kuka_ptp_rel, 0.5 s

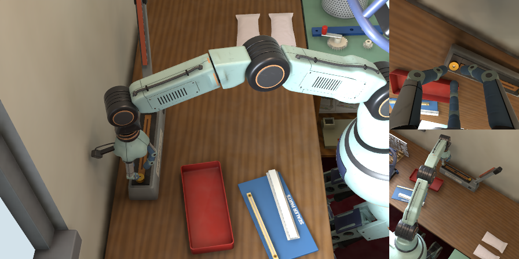R joints -18 44 48 -4 77 111, 607 198 127, 1 0 -100, -5 -100 0, 31, tips 0 -23 147, 20 11 147, -21 12 147. Torso joints 165. Base. Camera 287 1017 1317, 12 -62 -77, -99 -9 -8

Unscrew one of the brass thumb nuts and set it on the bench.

PTP_REL {A1 0.17, A2 1.23, A3 3.17, A4 -0.05, A5 -4.41, A6 0.12}
GRIP(30.9)
